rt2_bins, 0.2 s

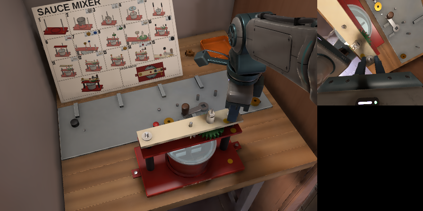R 378 -123 1056, 0 0 -100, 78 -63 0, 23. Camera 60 196 1599, 59 -24 -77, -42 -91 -4

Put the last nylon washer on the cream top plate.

0 128 128 128 128 128 128 166
